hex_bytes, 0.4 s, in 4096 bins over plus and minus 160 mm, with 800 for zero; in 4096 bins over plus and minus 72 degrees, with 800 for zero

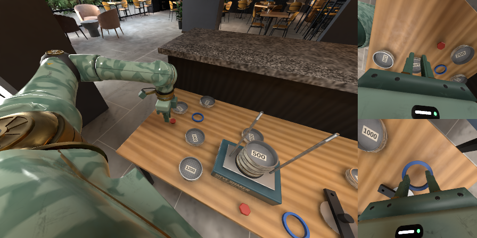R 700 494 -26, 24 97 10, 40 -1 -92, 41. L -52 402 370, 0 100 0, 18 0 98, 18. Base. Camera 575, 0 74 67, 100 0 0

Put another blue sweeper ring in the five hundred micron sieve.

800800800800800800994800800800800800800D4F80D8277F1
